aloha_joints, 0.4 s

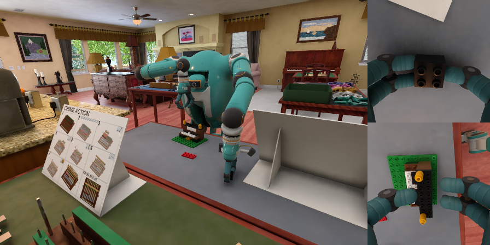R joints 89 26 -65 108 85 -99 -73, 339 42 163, 0 0 -100, -99 15 0, 25, tips 0 -22 129, 12 20 131, -12 20 131. L joints 79 42 -87 22 -73 73 6, 605 411 5, 0 -1 -100, 98 21 -1, 26, tips 0 23 129, 12 -21 130, -12 -21 130. Torso joints 480. Base. Camera 1183 609 436, -78 -53 -33, -55 83 -4
[1.382, 0.728, -1.521, 0.380, -1.275, 1.273, 0.106, 0.21, 0.000, 0.023, 0.129, 0.012, -0.021, 0.130, -0.012, -0.021, 0.130, 1.555, 0.448, -1.127, 1.878, 1.485, -1.720, -1.275, 0.19, 0.000, -0.022, 0.129, 0.012, 0.020, 0.131, -0.012, 0.020, 0.131, 0.480, 0.000, 0.000, 0.000]

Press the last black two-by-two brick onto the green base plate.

[1.398, 0.772, -1.528, 0.462, -1.285, 1.279, 0.120, 0.09, 0.000, 0.013, 0.125, 0.012, -0.013, 0.127, -0.012, -0.012, 0.127, 1.555, 0.448, -1.128, 1.878, 1.485, -1.720, -1.275, 0.20, 0.000, -0.022, 0.129, 0.012, 0.021, 0.131, -0.012, 0.020, 0.131, 0.480, 0.000, 0.000, 0.000]
